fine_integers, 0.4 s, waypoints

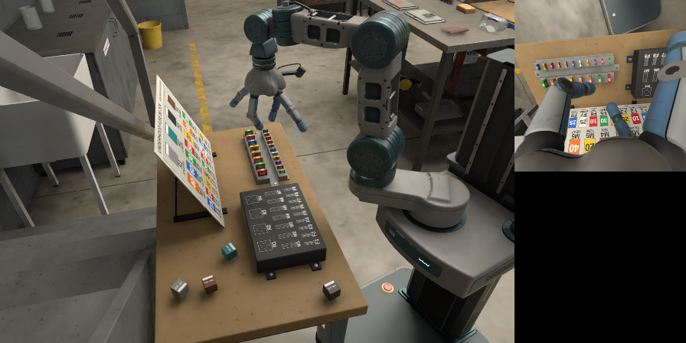R 332 -396 194, 0 1 -100, 91 41 0, 35, tips 0 -25 158, 124 0 138, 0 29 158, -124 0 138. Base. Camera 760 437 745, -33 -71 -62, -89 46 -5
33223,-39557,19373,-17051,-26338,-101,3505,0,-2466,15785,12386,0,13776,0,2939,15803,-12387,0,13776,0,0,0

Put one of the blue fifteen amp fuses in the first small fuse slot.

31243,-42847,17489,-20780,-23560,-13,1765,0,-1714,15461,12280,0,13883,0,1450,15282,-12280,0,13883,0,0,0
